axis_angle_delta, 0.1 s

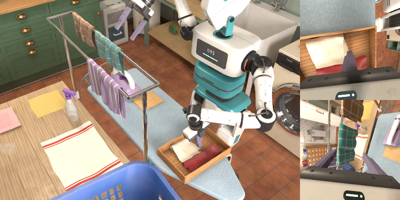R 485 -276 1356, 72 -5 -69, -69 5 -72, 108. L 422 213 907, -24 3 -97, -97 8 24, 0. Base. Camera 1276 843 2102, -49 -58 -66, -76 65 -1

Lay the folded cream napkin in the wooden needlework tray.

right position: 0.1 -0.1 0.0; rotation: -0.23 -0.02 -0.97 0.9
left position: 0.0 0.0 -0.1; gripper: 0.0
base: 0.0 0.0 0.0
